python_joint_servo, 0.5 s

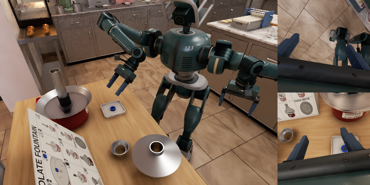R joints 129 32 -120 123 -116 81 112, 496 -161 186, 72 -25 -65, -33 -94 -1, 76. L joints 147 93 -124 133 -76 108 -137, 279 359 151, 0 0 -100, 0 -100 0, 110. Torso joints 292. Base. Camera 1003 349 668, -66 -47 -58, -56 83 -2
right.servo_j([2.244, 0.559, -2.102, 2.153, -2.018, 1.406, 1.955])
right.gripper.move(0.076)
left.servo_j([2.566, 1.628, -2.166, 2.327, -1.326, 1.886, -2.386])
left.gripper.move(0.110)
torso.move(0.292)
base.move(0.000, 0.000, 0.000)

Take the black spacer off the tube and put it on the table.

right.servo_j([2.207, 0.823, -2.169, 1.967, -2.115, 1.259, 1.628])
left.servo_j([2.568, 1.626, -2.164, 2.326, -1.322, 1.889, -2.385])
torso.move(0.290)
